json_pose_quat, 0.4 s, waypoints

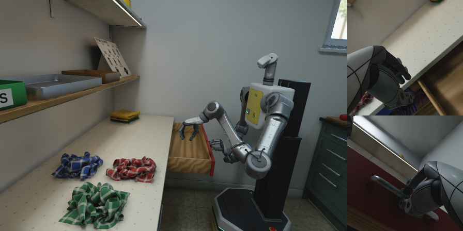R 352 -129 715, 100 -4 -5, 5 0 100, 0, tips 18 46 133, 25 54 135, 4 46 132, -12 51 130. L 567 219 903, 13 -3 -99, -97 20 -14, 26, tips 15 -30 134, 25 -72 136, 7 -72 135, -11 -72 132. Base. Camera 672 1265 1313, -2 -97 -26, -100 0 7
{"right": {"position": [0.352, -0.129, 0.715], "rotation": [0.495, 0.523, 0.502, 0.478], "gripper": 0.000, "thumb": [0.018, 0.046, 0.133], "index": [0.025, 0.054, 0.135], "middle": [0.004, 0.046, 0.132], "ring": [-0.012, 0.051, 0.130]}, "left": {"position": [0.567, 0.219, 0.903], "rotation": [0.043, -0.628, 0.775, -0.053], "gripper": 0.026, "thumb": [0.015, -0.030, 0.134], "index": [0.025, -0.072, 0.136], "middle": [0.007, -0.072, 0.135], "ring": [-0.011, -0.072, 0.132]}, "base": [0.000, 0.000, 0.000]}

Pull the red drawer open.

{"right": {"position": [0.340, -0.128, 0.716], "rotation": [0.495, 0.524, 0.502, 0.478], "thumb": [0.022, 0.080, 0.114], "index": [0.020, 0.033, 0.125], "middle": [0.005, 0.042, 0.130], "ring": [-0.011, 0.049, 0.129]}, "left": {"position": [0.566, 0.219, 0.904], "thumb": [0.015, -0.029, 0.134], "middle": [0.007, -0.072, 0.136]}}
